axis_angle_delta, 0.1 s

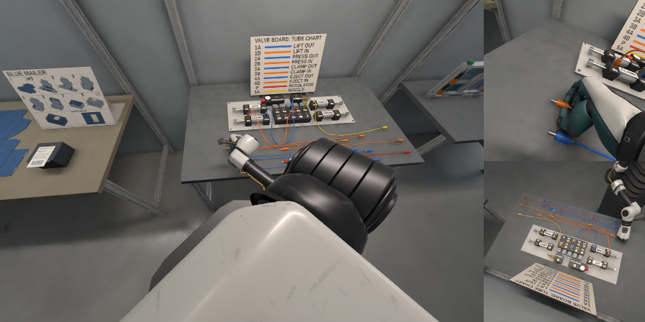R 415 -338 -4, 23 25 -94, 74 -67 0, 3, tips 18 33 106, 18 58 108, 7 44 69, -10 41 61, -21 40 55. Base. Head -45 60. Camera 38 -51 695, 35 -35 -87, -71 -71 0

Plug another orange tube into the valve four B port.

position: 0.1 0.0 0.6; rotation: -0.59 -0.66 0.46 1.1; gripper: 0.0; thumb: 0.0 0.3 -0.1; index: 0.1 -0.4 -0.2; middle: 0.0 0.0 -0.1; ring: 0.0 -0.1 0.0; little: 0.0 0.0 0.0
base: 0.0 0.0 0.0
